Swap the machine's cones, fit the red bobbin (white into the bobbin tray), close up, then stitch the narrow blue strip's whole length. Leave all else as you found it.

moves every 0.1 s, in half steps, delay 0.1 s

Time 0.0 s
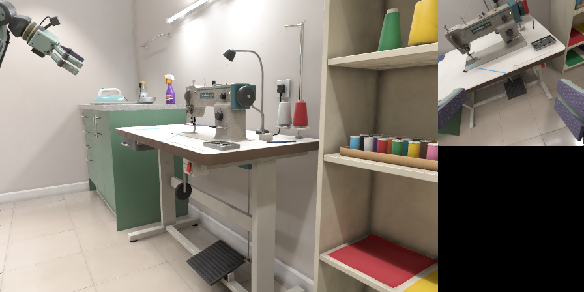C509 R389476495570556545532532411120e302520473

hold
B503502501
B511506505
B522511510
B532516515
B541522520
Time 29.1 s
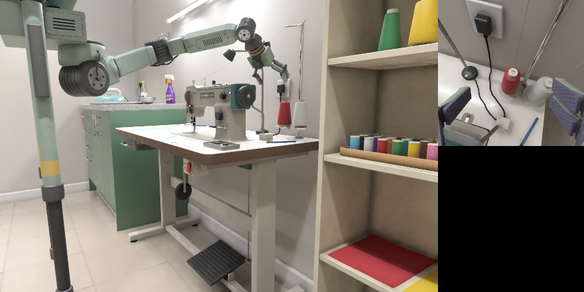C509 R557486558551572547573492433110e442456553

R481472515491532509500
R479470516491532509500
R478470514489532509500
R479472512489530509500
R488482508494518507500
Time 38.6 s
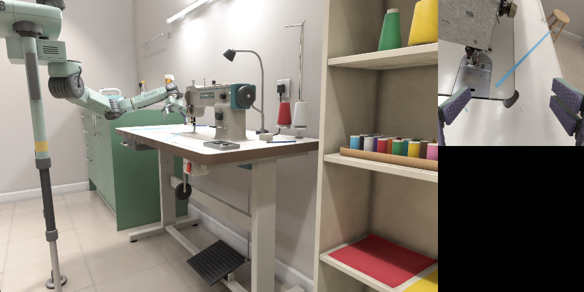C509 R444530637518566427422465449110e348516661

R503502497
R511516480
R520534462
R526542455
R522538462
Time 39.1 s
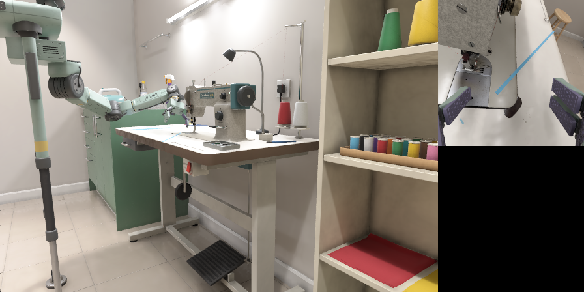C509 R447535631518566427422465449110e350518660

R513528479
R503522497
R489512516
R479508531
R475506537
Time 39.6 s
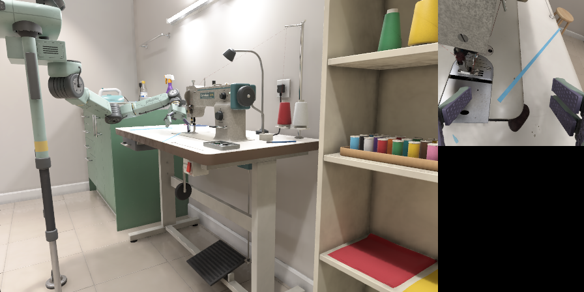C509 R448540629519566428421466449110e350522659

R474506536
R473506538
R474504536
R483496521
R494488507
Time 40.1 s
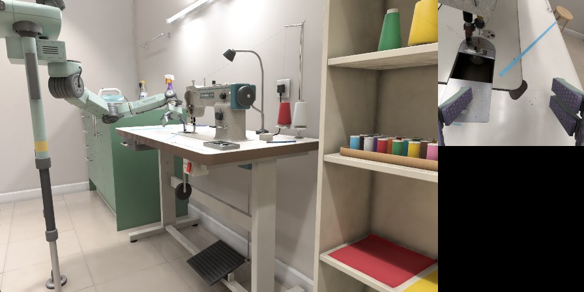C509 R442540638519566428421467449110e346521660

R513480490
R528480474
R543502463
R549526463
R532524475
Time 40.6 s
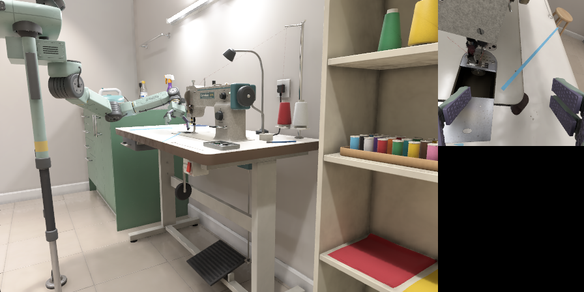C509 R448539633518567427421465449110e350519660

R510508493
hold
hold
hold
hold
R503514483
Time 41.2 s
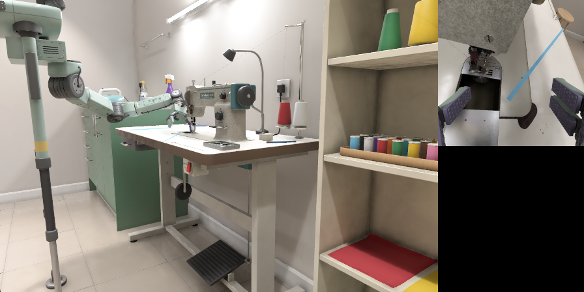C509 R451541631518566427422465449110e354520659

R508528468
R509530467
R505520476
R498510486
R491504491
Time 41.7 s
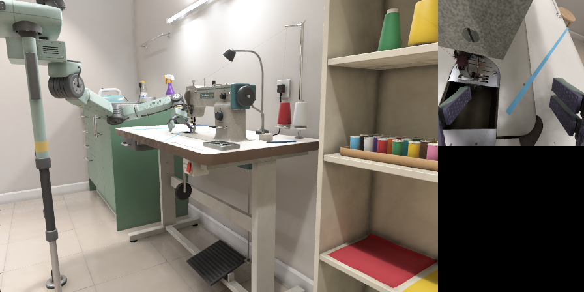C509 R453546625518566427422465449110e354524657

R490500491
R490494493
R494492496
hold
hold
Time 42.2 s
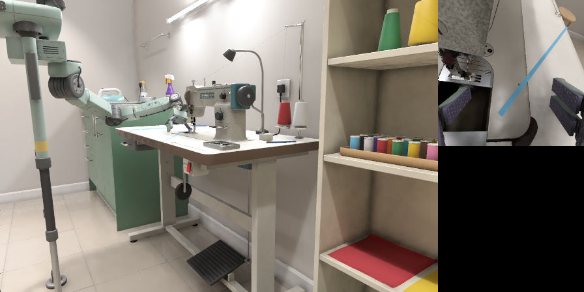C509 R451546624518567428422465448110e352525657

hold
R497490512
R493480527499500498460
R491464543499492503460
R493456549498480510460
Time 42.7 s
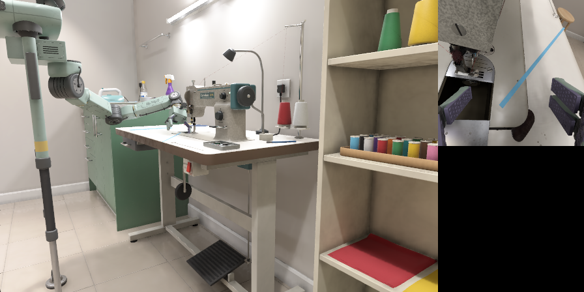C509 R450543627519566427422464448106e351523658

R497462543495458522460
R503478531491438535460
R507486525489428540460e460492509
R506490524491426539460e462490508
R506490524489424540460
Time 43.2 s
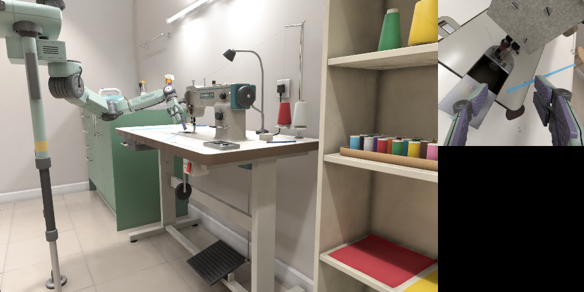C509 R450535637534569436468445423064e344518661

R506490524489426540500
R505492520489426538500
R505496515486426537500
R507500506481424531500
R507504497479424527500
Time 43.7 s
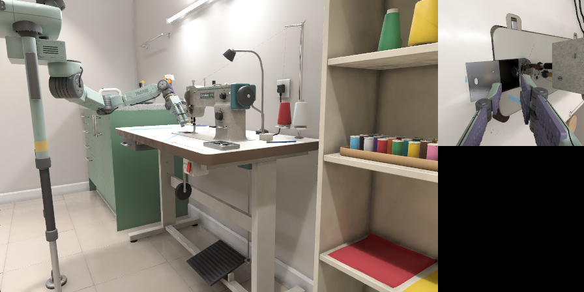C509 R451534643546578457544438435028e337510664

R507508490478424523500
R508510488477422521500e488490503
R507512486477422521500e499488503
R507512486477420521500
R507510486476420520500
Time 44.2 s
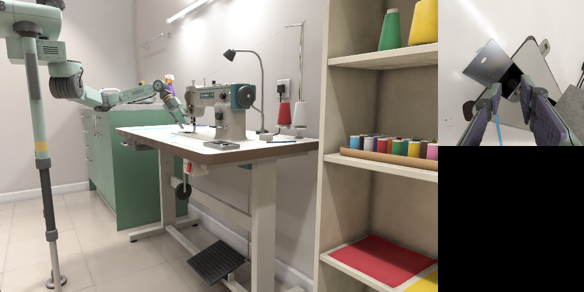C509 R453536640553582477583445497028e333506666

R508512488476422520500
R510518489480436518500
R513522490486452513500
R509514496493474508500
R502504499
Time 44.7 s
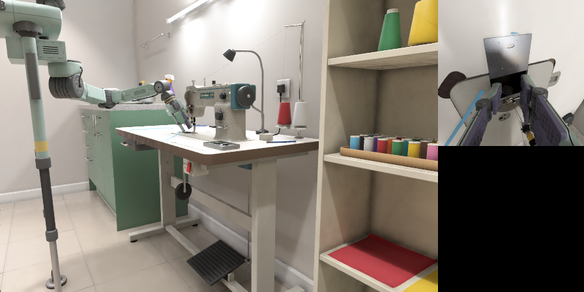C509 R456541636549587493576462552028e340501666

hold
hold
R504504498500500500481
R505506498
R505506496
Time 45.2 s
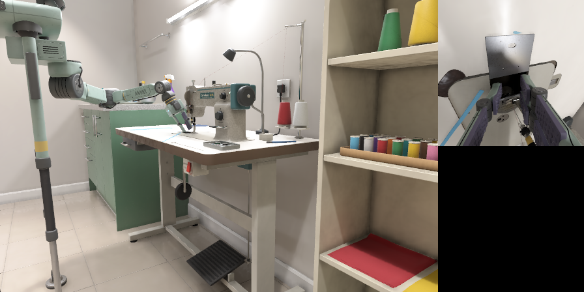C509 R457541636548587493576462554025e341501666

R505506498
R512518497
R518530496
R521534497
R519530498
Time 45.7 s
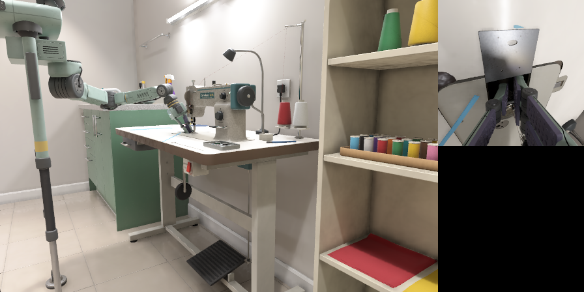C509 R460546635548587493576462554008e344503665

R509522496
R501514493
R493508490
R489506490
R488504492
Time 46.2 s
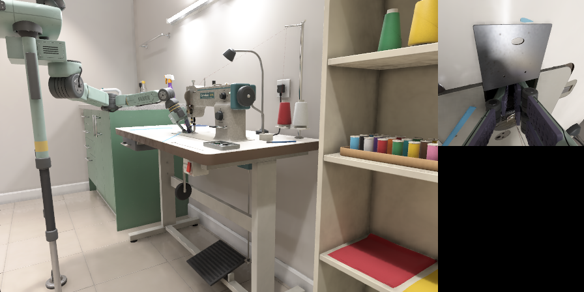C509 R461550634549587494575462554009e345506665

R486500493
R484496494
R485496496
R499498503
R512502508
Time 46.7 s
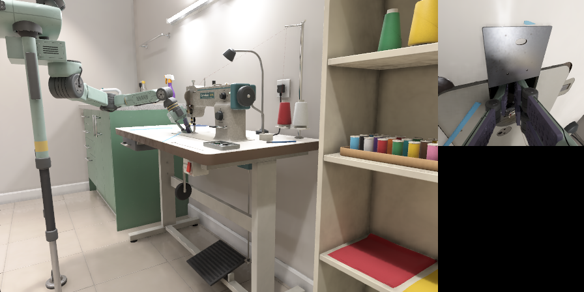C509 R460549634550587494574461554009e343506665

R512506503
R505508496
R493508490
R489508490
R488504492
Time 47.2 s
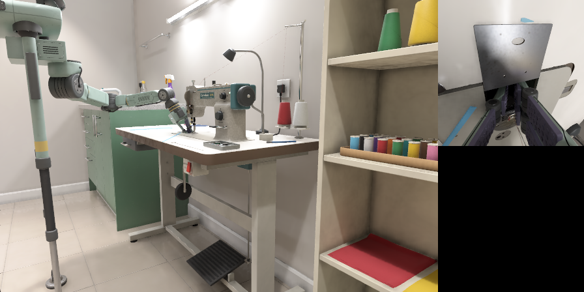C509 R461550634549587494575462554009e345506665

R486500493
R484498494
R487496495
R498498501
R511502506
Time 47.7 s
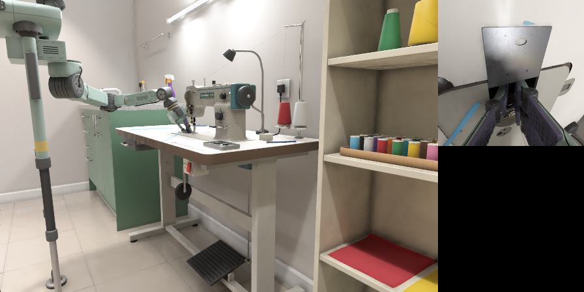C509 R460549634550587494575461554009e344506665

R512506503
R505508498
R494508492
R489508490
R488504492
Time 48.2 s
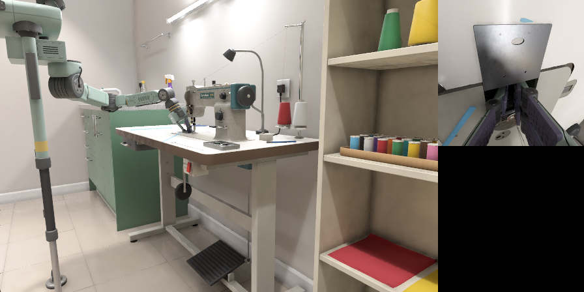C509 R461550634549587494575462554009e345506665

R486500493
R484498494
R487498495
R500500500
R513502505
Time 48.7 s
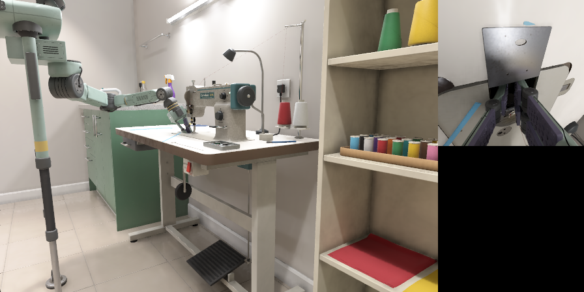C509 R460549634550587494575461554009e343506665

R512506503
R503508497
R494510492
R489508490
R488504492
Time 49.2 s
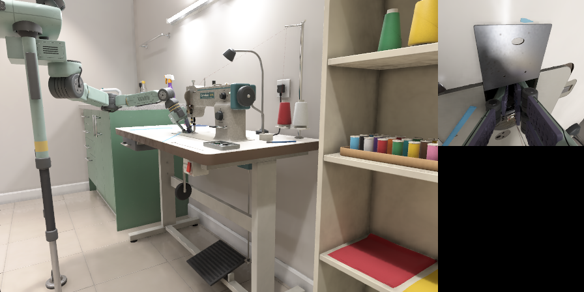C509 R461550634549587494575462554009e345506665

R486502493
R484498494
R487498495
R493500499
R503502501
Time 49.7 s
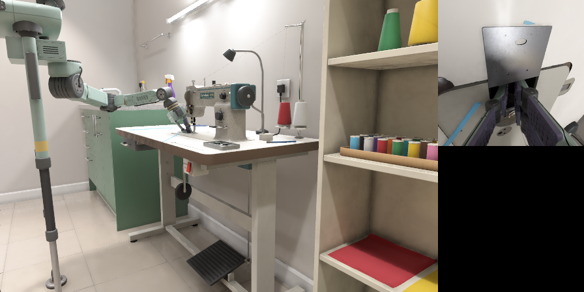C509 R460549634550587494574461554009e343506665

R503502503
hold
hold
hold
R505500502
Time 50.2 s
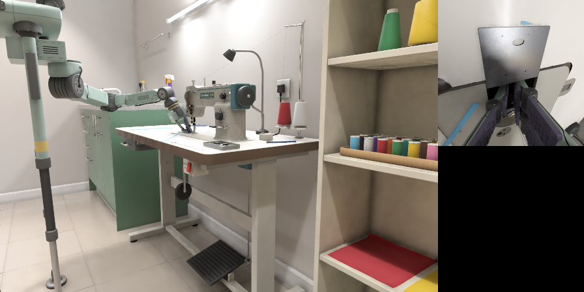C509 R460549635549587493575462554008e344506665

R511502504
R510508502
R503512497
R494512492
R487508490
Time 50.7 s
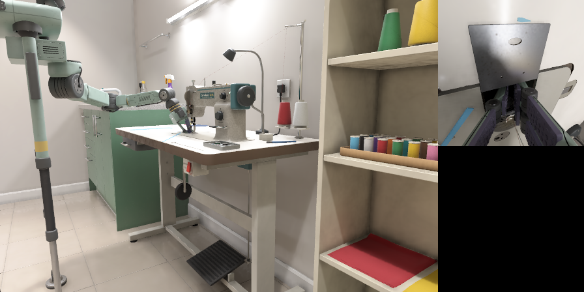C509 R462551635549587493575462554009e346506664

R486504493
R486500493
R484496494
R487496495
R499498498
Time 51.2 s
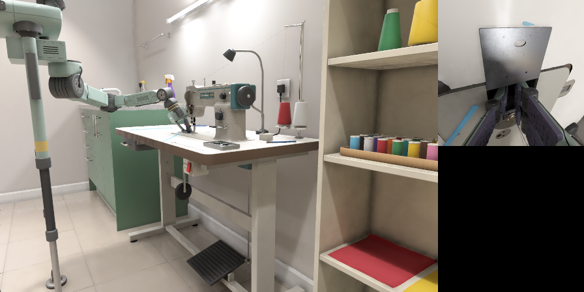C509 R460549635550586494574461554009e344506665

R512500503
R512508503
R505512498
R494512492
R487508490
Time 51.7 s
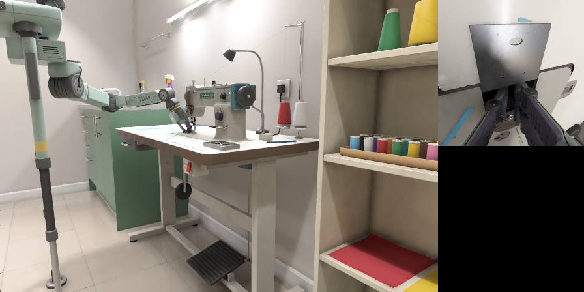C509 R462551635549587493575462554009e346506664

R486504493
R486500493
R484496494
R487494495
R497496499
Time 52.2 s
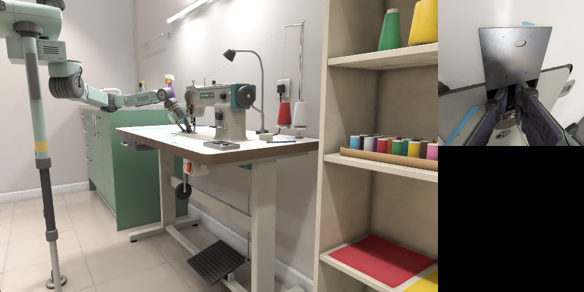C509 R460550635550587494574461554010e344507665

R511500504
R514508502
R505512498
R494512492
R487508490
